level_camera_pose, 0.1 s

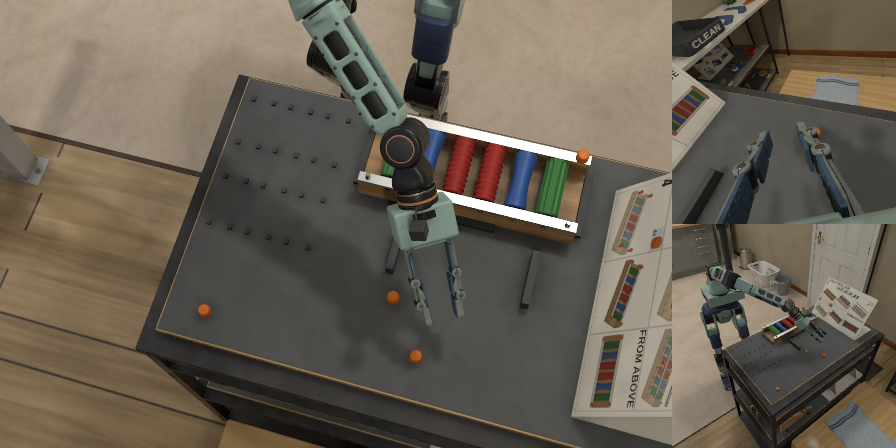R 92 1364 388, 20 64 -75, -96 -1 -26, 39. Camera 1485, -5 93 37, 100 6 0
R523841347520564425404499474039

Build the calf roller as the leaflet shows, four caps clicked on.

R515843338519563425403499475042
